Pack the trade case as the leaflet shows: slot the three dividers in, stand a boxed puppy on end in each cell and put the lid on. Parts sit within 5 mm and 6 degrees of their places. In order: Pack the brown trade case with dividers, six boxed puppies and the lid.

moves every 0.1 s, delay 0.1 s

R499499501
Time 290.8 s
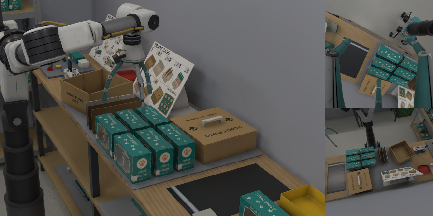C524 R477667641500600500459500591175t500404700i583548700m417548700e421597572

B500504501
B499514504
B497529508
B496543512
B495554515
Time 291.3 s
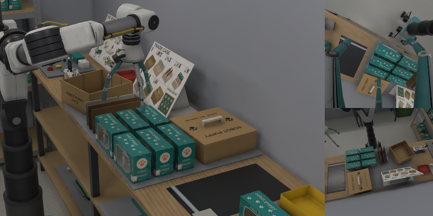C524 R475668647499600501458499591175t500404700i583548700m417548700e420596577

R495495509 B494561517
B494564518
B494562518
B495556516
B495547514
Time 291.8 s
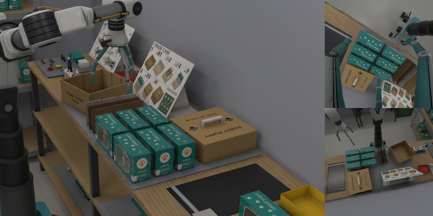C524 R460667685500600499452501588175t500404700i583548700m417548700e412595609

B496537511
B498524507
hold
hold
hold
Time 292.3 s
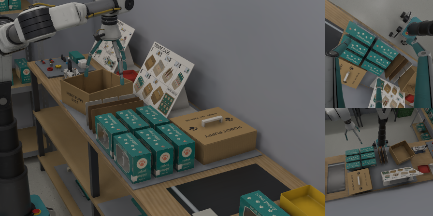C524 R454666700500600500450500586175t500404700i583548700m417548700e406598624

hold
hold
hold
hold
hold
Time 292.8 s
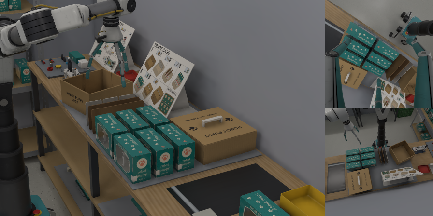C524 R455667698500600500450500586175t500404700i583548700m417548700e406597624

hold
hold
B500500500
hold
R499500501501501500500
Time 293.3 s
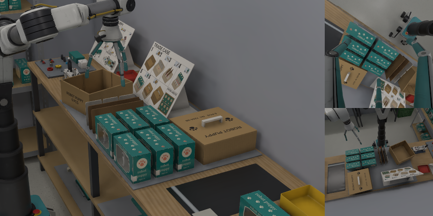C524 R454667699500600500450500586175t500404700i583548700m417548700e406597624

R499503500502503500500
R501507499503505501500
R502512498504506502500e502528490
R503516499506508503500e503535489
R504521501507509504500e505545488
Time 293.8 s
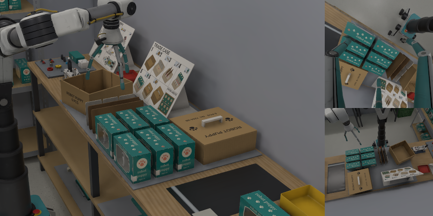C524 R455670698498600504454496589175t500404700i583548700m417548700e406600623

R504525505509510505500e507550490
R504529511509510506500e511557493
R504533519510510507500e515559499
R504535529509509508500
R503536539509508508500e525561513
